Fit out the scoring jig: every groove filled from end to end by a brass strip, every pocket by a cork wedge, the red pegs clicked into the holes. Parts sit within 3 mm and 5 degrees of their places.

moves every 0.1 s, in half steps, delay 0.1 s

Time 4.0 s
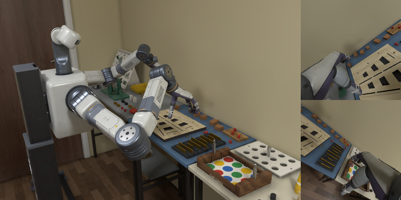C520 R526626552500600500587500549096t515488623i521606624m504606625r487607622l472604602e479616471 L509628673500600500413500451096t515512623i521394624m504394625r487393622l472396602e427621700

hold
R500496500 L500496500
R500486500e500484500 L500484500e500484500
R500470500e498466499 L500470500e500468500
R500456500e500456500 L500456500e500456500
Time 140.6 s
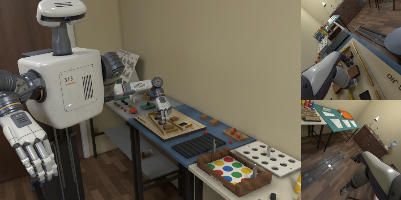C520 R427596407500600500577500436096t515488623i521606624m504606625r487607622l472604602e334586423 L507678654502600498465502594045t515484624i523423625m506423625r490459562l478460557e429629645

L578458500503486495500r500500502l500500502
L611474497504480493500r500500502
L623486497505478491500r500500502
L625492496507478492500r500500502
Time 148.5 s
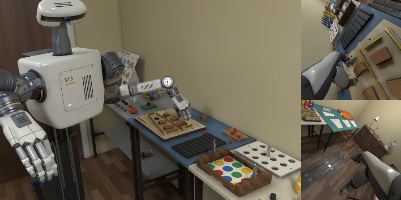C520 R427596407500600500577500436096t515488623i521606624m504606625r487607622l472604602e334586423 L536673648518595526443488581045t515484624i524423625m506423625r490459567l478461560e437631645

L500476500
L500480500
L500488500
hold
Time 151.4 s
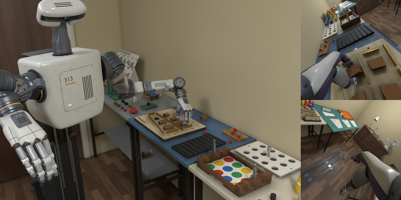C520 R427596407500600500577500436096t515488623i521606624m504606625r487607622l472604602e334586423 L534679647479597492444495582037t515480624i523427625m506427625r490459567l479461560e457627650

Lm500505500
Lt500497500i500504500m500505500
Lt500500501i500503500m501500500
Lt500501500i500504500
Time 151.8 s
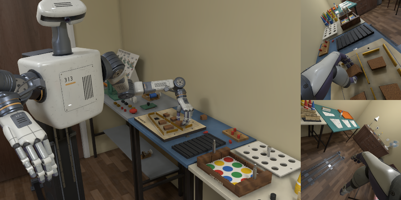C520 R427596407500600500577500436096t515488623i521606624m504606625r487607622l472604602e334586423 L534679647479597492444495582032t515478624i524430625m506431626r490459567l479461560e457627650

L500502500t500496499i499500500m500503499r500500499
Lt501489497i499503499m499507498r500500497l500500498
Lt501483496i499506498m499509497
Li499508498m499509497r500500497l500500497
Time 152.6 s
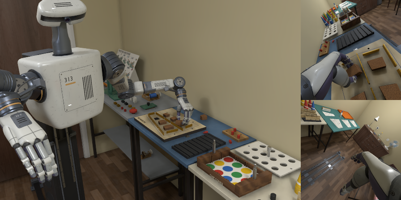C520 R427596407500600500577500436096t515488623i521606624m504606625r487607622l472604602e334586423 L534678647479597492444495582029t515476624i523432625m507432625r490459562l479460556e457627650

L499474502500492500500
L499478502499476497500r500500497l500500498
L499486502501460494500
L499494502504448493500l500500498
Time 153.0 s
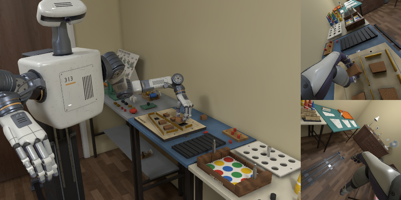C520 R427596407500600500577500436096t515488623i521606624m504606625r487607622l472604602e334586423 L535673647481598489434496575029t515476624i523432625m506432625r491460559l479460553e454626650

L499498502504440493500r499499498l500499498
L499498502504438493500
L499498502506438494500
L500500500507438495500
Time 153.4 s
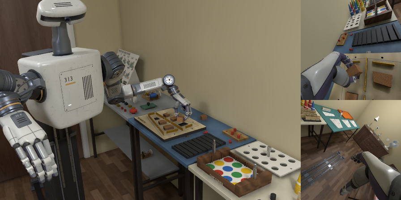C520 R427596407500600500577500436096t515488623i521606624m504606625r487607622l472604602e334586423 L535672647492599486408498540029t515476624i523432625m506432625r490459556l479459551e442632645

L500500500507436495500t500484496r500498499
L498500499507436495500
L498500499506438497500
L501500498508438498500
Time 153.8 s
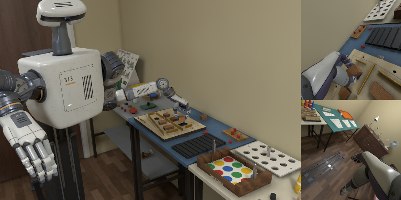C520 R427596407500600500577500436096t515488623i521606624m504606625r487607622l472604602e334586423 L535672648501599490400500495029t514476624i523432625m506432625r490457556l479459551e432638638

L503500499510438499500
L503500499509436500500
L503500499508436502500
L502500501510436503500
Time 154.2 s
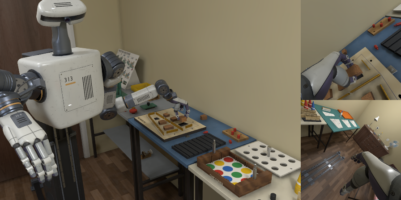C520 R427596407500600500577500436096t515488623i521606624m504606625r487607622l472604602e334586423 L535672647505600497413503451029t514476624i523432625m506432625r490457556l479459551e432646627

L502500501510438503500
L502500501509438505500
L503502499508436507500
L504502500507436508500
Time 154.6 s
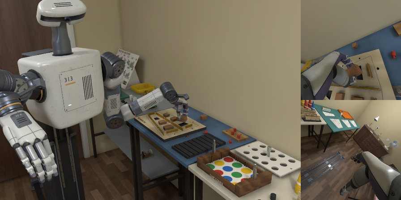C520 R427596407500600500577500436096t515488623i521606624m504606625r487607622l472604602e334586423 L536671648502600505444506417029t514476624i523432625m506432625r490457556l479459551e442654615

L504502500507436508500
L504500502505436507500
L504502502504438509500
L505500503503438511500e591498455
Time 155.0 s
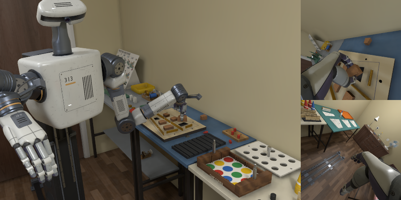C520 R427596407500600500577500436096t515488623i521606624m504606625r487607622l472604602e334586423 L536672648495600508488508401029t514476624i523432625m506432625r490457556l479459551e458658606

L504500505503436511500e600494430
L504502502501436510500e606486419
L504502500501440510500e601474428
L504500502500442509500e597464444
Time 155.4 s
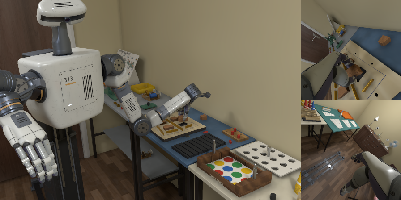C520 R427596407500600500577500436096t515488623i521606624m504606625r487607622l472604602e334586423 L536672648485599505533510406029t514476624i523432625m506432625r490457556l479459551e478656593

L503506504501454507500e574466461
L499520502500476504500e540482474
L500522500499492502500e513494484
L500512500500498500500
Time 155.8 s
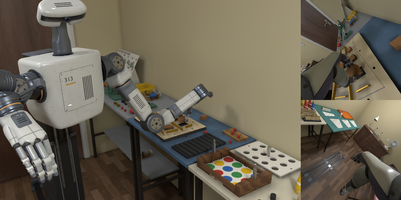C520 R427596408500600500577500436096t515488623i521606624m504606625r487607622l472604602e334586423 L537674649480598500557511419029t514476624i523432625m506432625r490457556l479459551e493650584

hold
hold
hold
L499506502
L499512502498498499500e507496488
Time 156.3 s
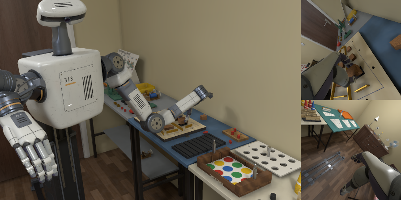C520 R427596407500600500577500436096t515488623i521606624m504606625r487607622l472604602e334586423 L537675649480598500557511419029t514476624i523432625m506432625r490457556l479459551e494650583

L499512502e511494481
L500510500e510494482
L503508499e508494486
L505506498501500498500e510492485
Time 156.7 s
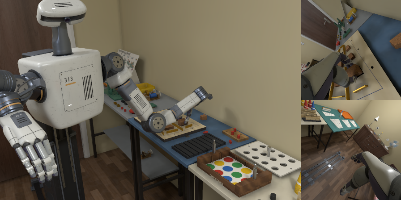C520 R427596407500600500577500436096t515488623i521606624m504606625r487607622l472604602e334586423 L537678649481598499558510419029t514476624i523432625m506432625r490457556l479459551e495649580

L503506499498500492500e511492476
L497506501496502486500e508492468
L494508503495502484500e508492468
L492508502495500484500e504496477
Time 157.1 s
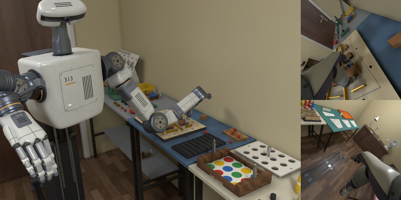C520 R427596407500600500577500436096t515488623i521606624m504606625r487607622l472604602e334586423 L537679649487599497558505419029t514476624i523432625m506432625r490457556l479459551e497647575

L495506502497500489500
hold
hold
hold
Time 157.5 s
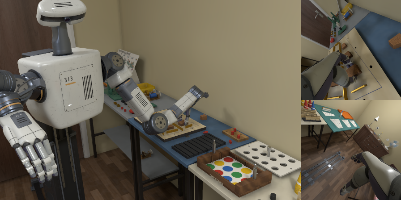C520 R427596407500600500577500436096t515488623i521606624m504606625r487607622l472604602e334586423 L536680649494600495558499419029t514476624i523432625m506432625r490457556l479459551e497647572

Lt500492498i500503499m500505498
Lt501500500i500501500m500501500
L500498500t500502500i500498500m500498500
L500498500498500499500t500504500i500495500m500496500
Lt500506500i500492500m500491500r500501502l500501502
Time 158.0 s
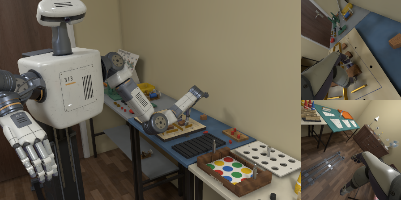C520 R427596407500600500577500436096t515488623i521606624m504606625r487607622l472604602e334586423 L536680649493600495558499419033t514478624i523431625m506430626r490457556l479459551e497647572

Lr500503503l501503503
Lm500495500r500502506l500502505
Lt501501500m500499500r500501504l500501503
L502486501500502500500r500500503l500500502
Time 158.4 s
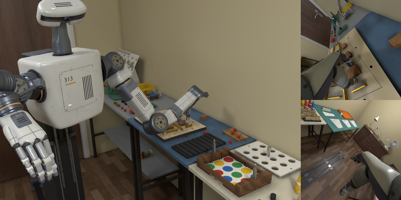C520 R427596407500600500577500436096t515488623i521606624m504606625r487607622l472604602e334586423 L536680649494600494558499419045t514484624i523423625m507423625r490460560l479461555e497647572

L504462505500506500500r500500502l501500502
L517452511501522498500r500500502
L531464522501544498500r500500502
L541478529503560499500r500500502l500500502
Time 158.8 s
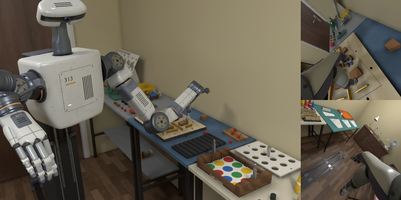C520 R427596407500600500577500436096t515488623i521606624m504606625r487607622l472604602e334586423 L539673651494600495548498412045t515484624i523423625m507423625r490460563l479461557e498646573

L542488532502566496500r500500502
L542494532502566496500r500500502l500500502
L542496532502564496500
L543498530500564496500r500500501
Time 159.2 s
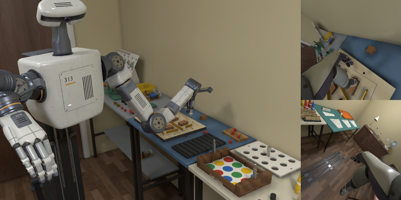C520 R427596407500600500577500436096t515488623i521606624m504606625r487607622l472604602e334586423 L548670657494600499503499400045t515484624i523423625m507423625r490460565l479461559e495649578

L543498533498566495500
L543500533498566495500
L543502533500566496500e481504563
L542506532498564495500
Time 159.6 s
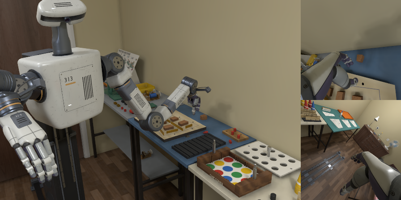C520 R427596407500600500577500436096t515488623i521606624m504606625r487607622l472604602e334586423 L558670664496600501456499410045t515484624i523423625m507423625r490460566l479461560e492650588

L542508532497564496500
L542510532497564496500
L540514531497560496500
L531520526497548496500
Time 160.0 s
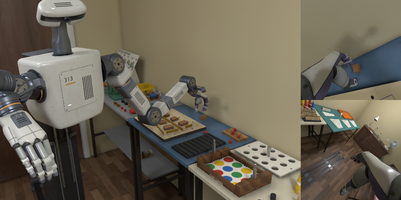C520 R427596407500600500577500436096t515488623i521606624m504606625r487607622l472604602e334586423 L567671671498600501420499440045t515484624i523423625m507423625r490460566l479461560e490649602

L517528514497528496500
L508526507499514497500
hold
hold
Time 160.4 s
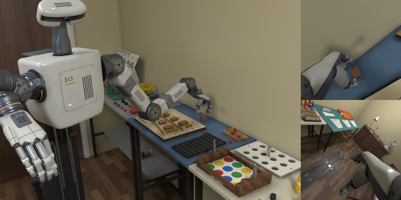C520 R427596407500600500577500436096t515488623i521606624m504606625r487607622l472604602e334586423 L571676674500600500410500457045t515484624i523423625m507423625r490460566l479461560e490646611

hold
hold
L500508500
L500516500497498501500
L497520501
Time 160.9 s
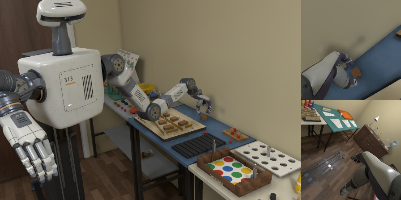C520 R427596407500600500577500436096t515488623i521606624m504606625r487607622l472604602e334586423 L570677674500600500410500457045t515484624i523423625m507423625r490460566l479461560e490646611

L499518502
L500518500
L500514500
L500508500
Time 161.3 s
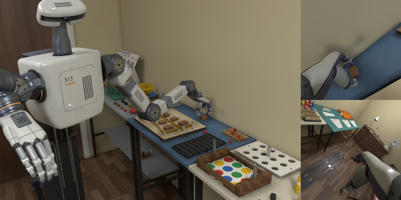C520 R427596407500600500577500436096t515488623i521606624m504606625r487607622l472604602e334586423 L570681674500600499410499456045t515484624i523423625m507423625r490460566l479461560e489646611

hold
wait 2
Lt500495500i501504501m500505500
hold
Lt500495500i500504500m500505500
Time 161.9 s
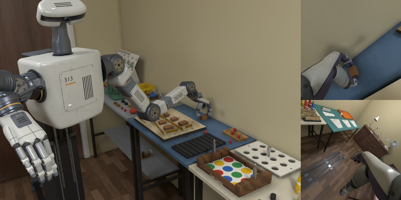C520 R427596407500600500577500436096t515488623i521606624m504606625r487607622l472604602e334586423 L570682674500600499410499456044t515483624i523424625m507424626r490460566l479461560e489646610

Lt500496500i500506500m500506500
Lt500496500i500506500m500505500
Lt500496500m500506500
Lt499500500i500501500m500501500
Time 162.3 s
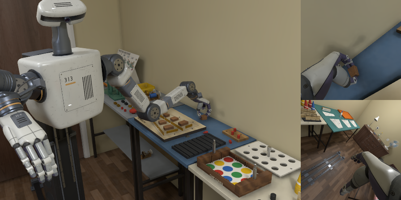C520 R427596407500600500577500436096t515488623i521606624m504606625r487607622l472604602e334586423 L570682674500600499410500456032t515478625i524430626m507431626r490460566l479461560e489646610

Lt500493499i499503499m500503499r500500499l500500499
Lt501486497i499506498m499506497r500500497l501500497
Lt502481495i499508497m499508496
L500496500i499508498r500500497
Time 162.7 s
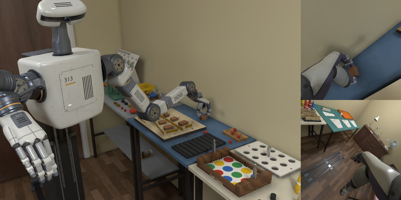C520 R427596407500600500577500436096t515488623i521606624m504606625r487607622l472604602e334586423 L570682674500600499410500456030t515477625i524432625m506432626r490460565l479461559e489646610

L500490500t502482495i499509498m500509497r500500497l501500497
L500476500
L500460500t501483496i499510498r500500497
L480450498502514501500r500500497l500500498
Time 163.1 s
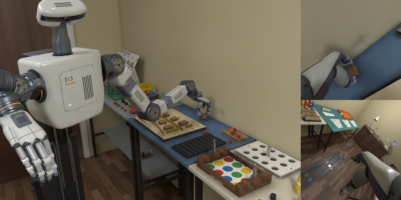C520 R427596407500600500577500436096t515488623i521606624m504606625r487607622l472604602e334586423 L570680674500600499410500456029t515476624i524432625m506432625r490460561l479461556e489646611

L445450497503536504500
L414462498503554506500
L401474498503564506500i499509498r499499498l500499499
L399486497503566506500e437508536
